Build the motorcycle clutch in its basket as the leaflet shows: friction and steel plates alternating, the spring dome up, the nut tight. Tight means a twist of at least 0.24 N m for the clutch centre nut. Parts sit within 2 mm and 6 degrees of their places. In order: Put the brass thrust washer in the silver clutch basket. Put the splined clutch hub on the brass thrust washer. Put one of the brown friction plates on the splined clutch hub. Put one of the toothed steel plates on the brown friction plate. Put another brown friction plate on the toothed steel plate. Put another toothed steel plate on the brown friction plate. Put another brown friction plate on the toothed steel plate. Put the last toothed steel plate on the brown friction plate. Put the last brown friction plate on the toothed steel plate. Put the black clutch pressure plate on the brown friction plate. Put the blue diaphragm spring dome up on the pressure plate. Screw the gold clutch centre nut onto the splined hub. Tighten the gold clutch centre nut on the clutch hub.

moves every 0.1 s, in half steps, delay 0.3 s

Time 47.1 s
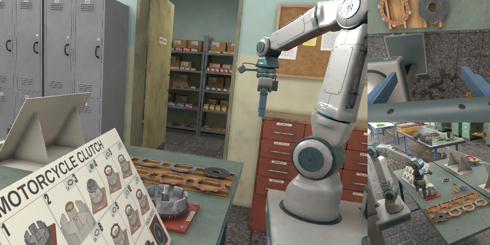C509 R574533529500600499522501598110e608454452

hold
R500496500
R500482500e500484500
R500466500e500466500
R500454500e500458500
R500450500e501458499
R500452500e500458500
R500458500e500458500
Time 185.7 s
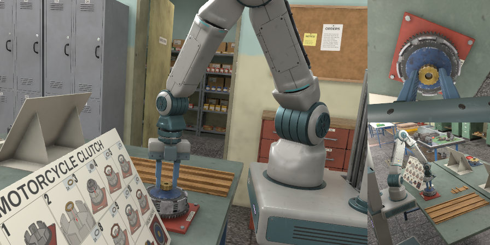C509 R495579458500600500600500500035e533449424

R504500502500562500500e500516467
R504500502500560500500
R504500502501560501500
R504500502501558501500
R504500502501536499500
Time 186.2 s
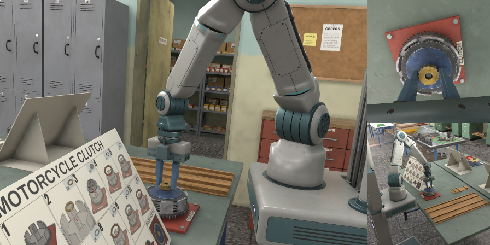C509 R495579458500600499584500446035e533452418

R504500502501514499500
hold
hold
R500500500500500500500
hold
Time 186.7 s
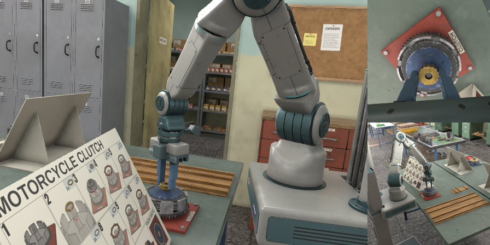C509 R495579458500600500571500429035e533454414

hold
hold
R501500501500500500510
R501500501500500500509
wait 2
R500500500500498500500
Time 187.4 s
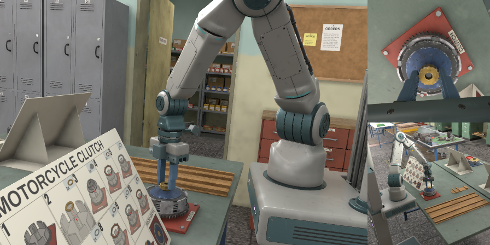C509 R495579458500600500571500429043e533454414

R501500499500466500500
R503500500500424500500
R501500501500402500500
R500498500501396499500
R500498500501396499500e503482538
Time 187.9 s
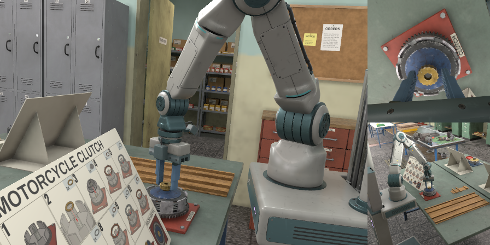C509 R495579458500600500592500460044e533452418

R500500500499398499500
R500500500499398499500
R499500501500398500500
R500500500500398500500
R500500500500396500500e502492531
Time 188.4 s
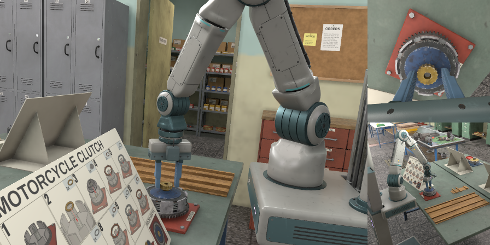C509 R495579458500600500584500554044e534447430

R500500500501396499500
R500500497501400499500
R499498499500434500500
R501500501500474500500
hold
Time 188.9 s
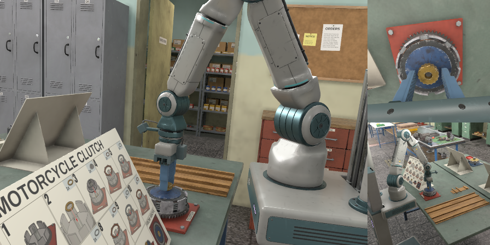C509 R495579458500600500505500600044e534444439

R500500500500500500460
R499500501499502499460
R500500500499502499460
R499500499500500500490
R499500499500502500490
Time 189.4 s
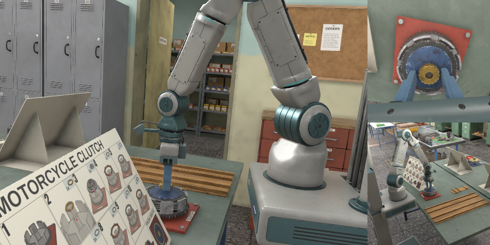C509 R496579458500600500500500600035e534444441

R500500500500520500490
R500500500500544500500
R500500500501558501500
R500500500501560501500
R500500500500560500500
R500500500500560500500
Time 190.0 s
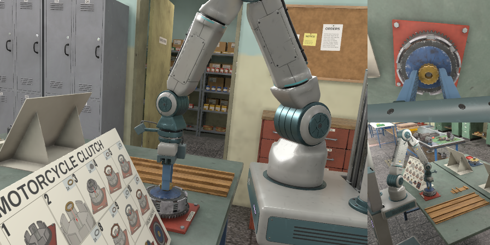C509 R495579458500600500528500596035e534444438

R500500500500558500500
R501500501500558500500
R501500501501560501500
R501500501501558501500
R501500501499538501500
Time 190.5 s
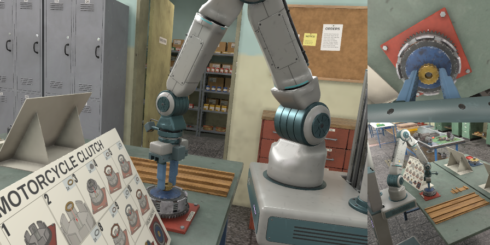C509 R495579458501600500571500570035e534446432

R501500501499514501500
hold
R503500503500500500500
hold
R503500503500500500500
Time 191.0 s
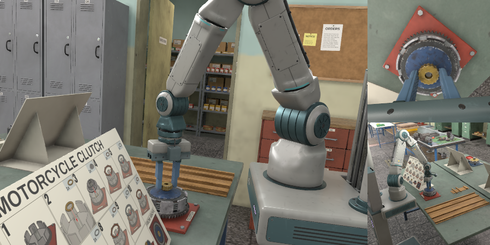C509 R495579457500600500591500542035e534447430

R503500503500520500500e500504486
R503500503500544500500
R503500503501556501500
R503500503501558501500
R503500503500558500500
R503500503500560500500
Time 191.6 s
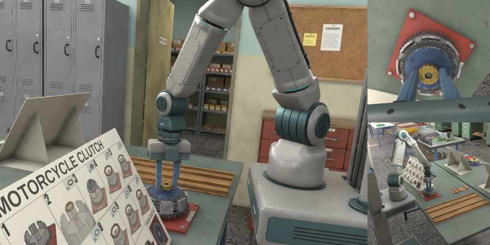C509 R495579457500600500599500515035e533448426

R504500504501560501500
R506500503501558501500
R506500503501558501500e498516469
R506500503500558500500
R506500503501540499500
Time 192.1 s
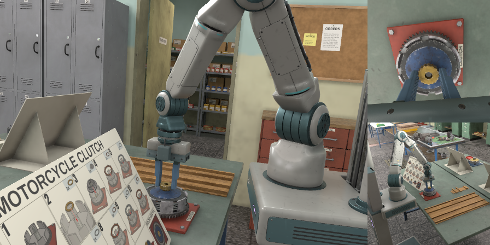C509 R495579457500600500589500455035e533451419

hold
hold
R501500501500500500500
hold
hold
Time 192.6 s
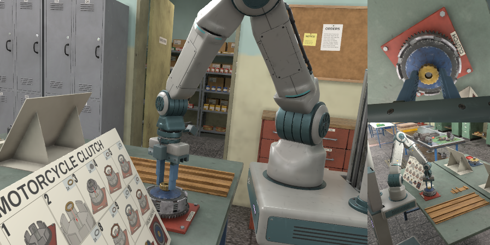C509 R495579457500600500576500435035e532454415

hold
R500500500500500500500
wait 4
R500500500500500500510
R500500500500500500508
hold
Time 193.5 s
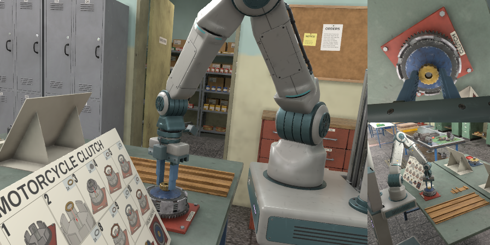C509 R495579457500600499576500435040e532454415

hold
R501500501501478499500
R504500502501438499500
R504500502500408500500
R503500503500398500500
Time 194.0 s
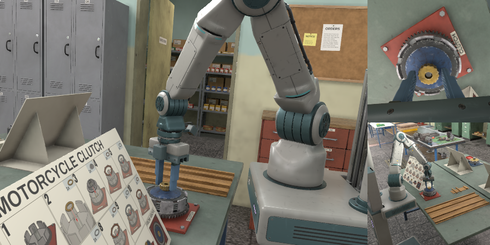C509 R495579457500600500580500440043e532453415

R501500501500398500500
R500498500500398500500e502484537
R500498500501396499500
R499500499500396497500
R499500499499398499500
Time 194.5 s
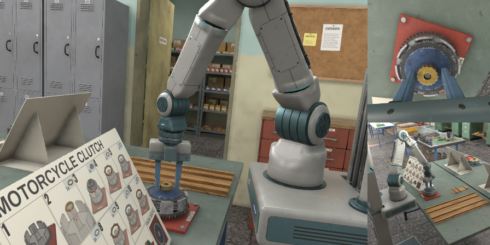C509 R496579458500600500593500538043e533447427

R500500500500398500500
R501500501500398500500
R500500500501398499500
R500500500500416500500
R500500500500458500500
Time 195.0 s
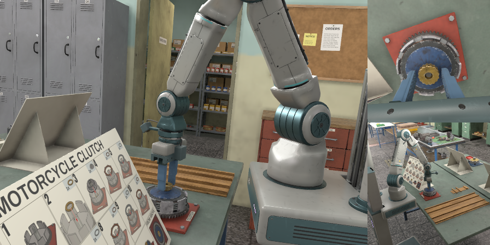C509 R496579458500600500520500598043e534444438

R500500500500490500500
hold
R500500500500500500460
R501500501500500500460
R501500499500500500466
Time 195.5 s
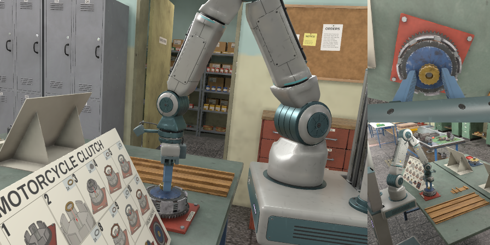C509 R495579458500600500491500600043e534443442

hold
R501500499500512500500
R501500499500536500500e501504480
R501500499500554500500
R501500499500560500500
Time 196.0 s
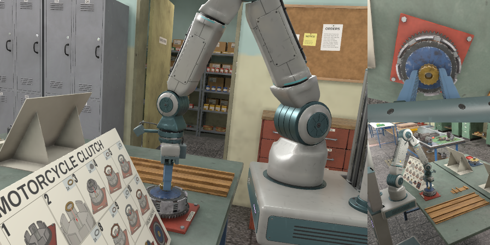C509 R495579458500600500494500600035e534443442

R501500499500560500500
R501500499500560500500
R500500500500560500500
R501500501500560500500
R501500501500560500500
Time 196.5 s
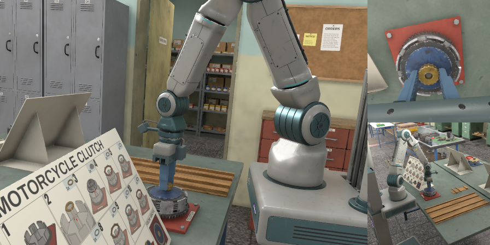C509 R495579458500600500547500589035e534445436

R501500501500560500500
R501500501500548500500
R501500501500524500500
hold
hold
